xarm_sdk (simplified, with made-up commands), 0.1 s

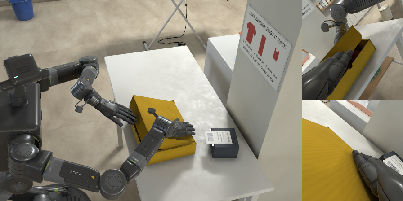R 666 -83 51, -8 21 -97, 91 41 1, 29, tips 55 104 74, 26 143 98, 4 153 102, -17 144 98, -39 123 85. L 413 7 106, 14 -6 -99, -89 42 -15, 30, tips 56 -104 75, 27 -143 97, 4 -154 102, -17 -145 97, -40 -123 86. Base. Camera 310 -1066 1187, 19 73 -66, 97 -25 0
right.set_servo_cartesian([665.8, -82.7, 51.0, 179.3, -13.1, 114.1])
right.set_gripper_position(257)
right.move_thumb(55.4, 104.0, 74.0)
right.move_index(26.1, 143.1, 97.6)
right.move_middle(4.0, 153.0, 102.3)
right.move_ring(-17.5, 144.5, 97.9)
right.move_little(-39.4, 122.8, 84.9)
left.set_servo_cartesian([412.8, 6.8, 105.9, -171.3, 0.1, -115.4])
left.set_gripper_position(261)
left.move_thumb(55.7, -103.8, 74.7)
left.move_index(26.8, -143.0, 96.7)
left.move_middle(4.3, -153.6, 101.6)
left.move_ring(-17.1, -145.4, 96.8)
left.move_little(-40.3, -122.7, 85.5)
base.move(0.0, 0.0, 0.0)

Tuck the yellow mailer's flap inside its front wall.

right.set_servo_cartesian([662.9, -82.9, 44.3, 181.0, -12.8, 114.1])
right.set_gripper_position(244)
right.move_thumb(54.6, 104.2, 74.1)
right.move_index(27.1, 139.1, 99.7)
right.move_middle(4.1, 153.2, 102.2)
right.move_ring(-17.0, 144.6, 98.1)
right.move_little(-39.4, 122.7, 85.0)
left.set_servo_cartesian([419.7, 7.2, 97.9, -172.1, -0.1, -115.3])
left.set_gripper_position(258)
left.move_thumb(55.8, -104.2, 74.8)
left.move_middle(4.4, -152.2, 102.9)
left.move_ring(-17.5, -144.8, 97.5)
left.move_little(-40.1, -122.0, 85.9)
base.move(0.1, 0.0, 0.0)
